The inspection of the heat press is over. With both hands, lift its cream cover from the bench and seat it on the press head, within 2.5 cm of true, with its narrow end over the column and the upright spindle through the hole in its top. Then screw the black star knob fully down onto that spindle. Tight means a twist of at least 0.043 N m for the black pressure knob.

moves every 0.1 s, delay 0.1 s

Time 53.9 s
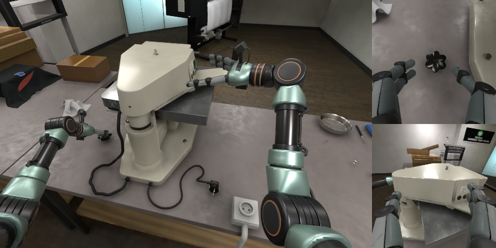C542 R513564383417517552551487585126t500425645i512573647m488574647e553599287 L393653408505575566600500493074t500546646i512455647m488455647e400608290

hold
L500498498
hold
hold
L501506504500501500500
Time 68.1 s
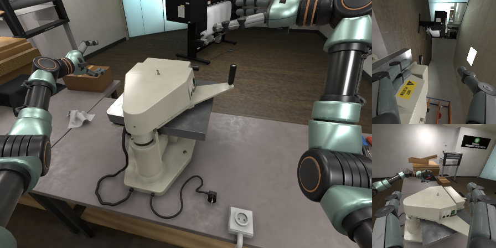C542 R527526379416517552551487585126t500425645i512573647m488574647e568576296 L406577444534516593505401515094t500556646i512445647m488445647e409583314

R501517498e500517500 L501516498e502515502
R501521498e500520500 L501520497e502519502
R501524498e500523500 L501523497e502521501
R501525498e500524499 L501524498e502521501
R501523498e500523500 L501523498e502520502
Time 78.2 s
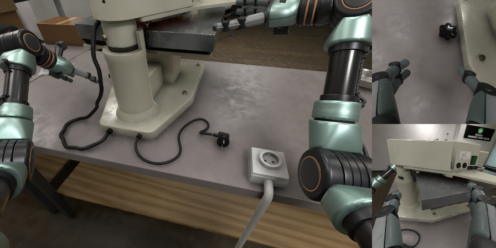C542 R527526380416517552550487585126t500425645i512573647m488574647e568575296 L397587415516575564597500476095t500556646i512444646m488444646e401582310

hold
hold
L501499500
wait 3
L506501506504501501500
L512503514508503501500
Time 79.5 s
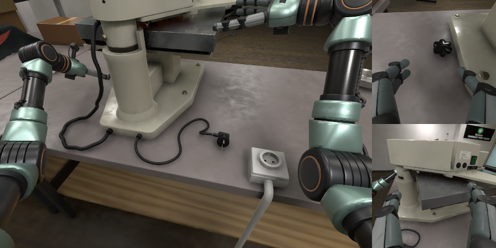C542 R527526380416517552551487585126t500425645i512573647m488574647e568575296 L405589431520558579595507470095t500556646i512444646m488444646e408585312

L509500528517502499500
L511503527517501500500
L513506524516500500500
L512507517513499500500
L509506510509499501500
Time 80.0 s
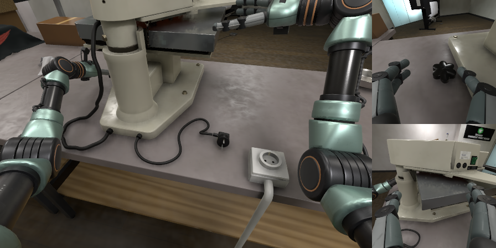C542 R527526379416517552551487585126t500425645i512573647m488574647e568575296 L410591446523533592595515471095t500556646i512444646m488444646e415585315

L505503503505499501500
hold
hold
hold
hold
L503501501500501500500
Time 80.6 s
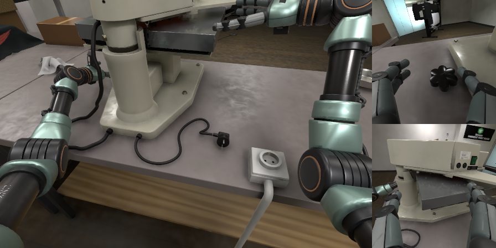C542 R527526379416517552551487585126t500425645i512573647m488574647e568575296 L412592448522527594595517473095t500556646i512444646m488444646e416586315

L505504503500502500500
L505507502
L502510499
L501510498
L502509498
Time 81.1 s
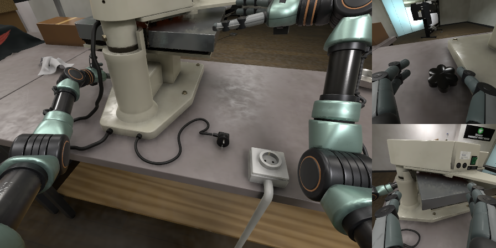C542 R527526380416517552551487585126t500425645i512573647m488574647e568575296 L413596449523527593594517472093t500555646i512444646m488444646e417584317

Lt500503499
hold
Lt500503499
Lt500504499
Lt500502499m500508500
Lt500502500m500510501
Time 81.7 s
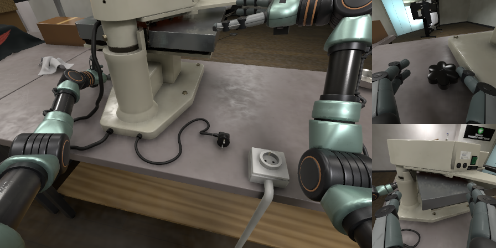C542 R528526380416517552551487585126t500425645i512573647m488574647e568575296 L412597449524527593594516471094t500555646i512444646m488444646e417584317

Lm500507501
Lt500495500m500508501
Lm500508500
Lm500509500
Lm500508500
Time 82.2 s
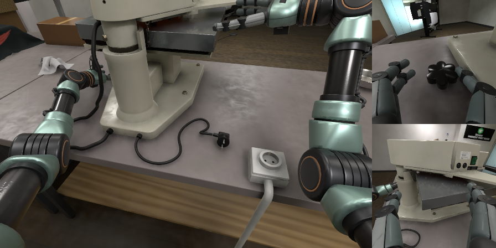C542 R528526380416517552551487585126t500425645i512573647m488574647e568575297 L413597449524527593594516471082t500550646i512444646m488457647e417584317

Lt500499500m500507501
Lt500498500m500506501
Lm500506500
L503502499t500498499m500507500
Lm500507500
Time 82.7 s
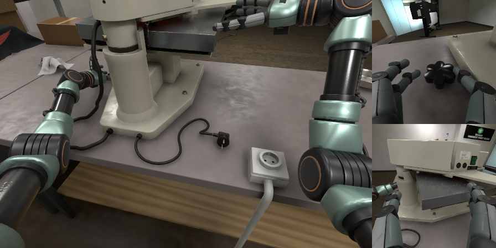C542 R528526380416517552551487585126t500425645i512573647m488574647e568575296 L413597449524528593594516471074t500547646i512444646m488467648e417584317

Lm500506500
Lt500501500m500506500
Lm500507500
hold
Lm500507499
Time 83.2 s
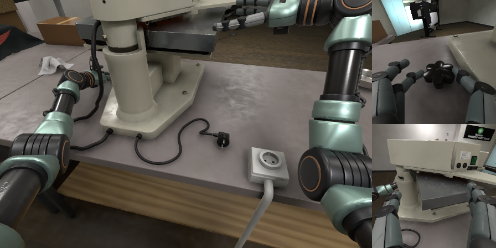C542 R527526380416517552550487585126t500425645i512573647m488574647e568575296 L413597449524527593594516471069t500546646i512444646m488474648e417584317

hold
hold
hold
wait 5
L504499498
L504498498
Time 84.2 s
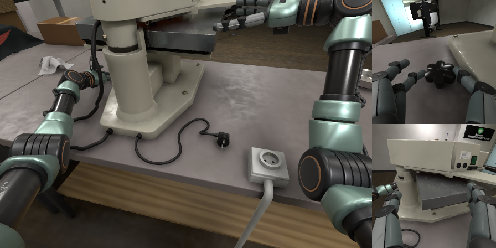C542 R527526380416517552550487585126t500425645i512573647m488574647e568575296 L413597449524527593594517471069t500547646i512444646m488476648e417584317

L504496499
L503494499
hold
L503496498
hold
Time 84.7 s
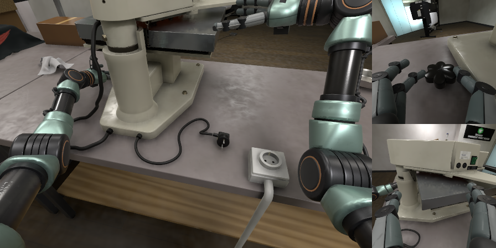C542 R528526379416517552551487585126t500425645i512573647m488574647e568575296 L413596449524527593594517471070t500548646i512444646m488477648e417584317

L501498498500500500500
hold
hold
L501498498
hold
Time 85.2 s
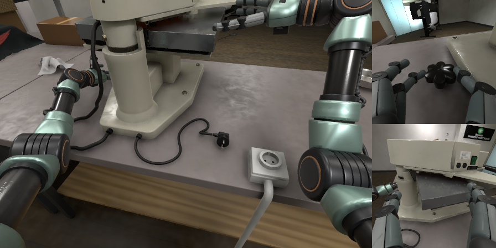C542 R527526380416517552550487585126t500425645i512573647m488574647e568575296 L413596449524528593594517471070t500548646i512444646m488477648e417584317

hold
L501498497
hold
hold
hold
